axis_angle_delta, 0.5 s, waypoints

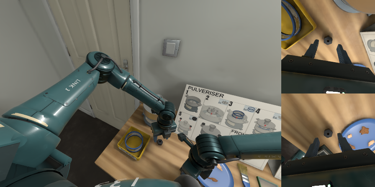R 310 -95 57, -1 1 -100, 86 -51 -1, 55. L 411 41 56, 0 0 -100, 59 -80 0, 55. Base. Camera 110 33 564, 74 30 -60, 38 -92 0

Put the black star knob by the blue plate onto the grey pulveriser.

right position: 0.1 0.0 -2.3; gripper: 4.4
left position: 0.0 0.1 -2.4; gripper: 4.5
base: 0.0 0.0 0.0
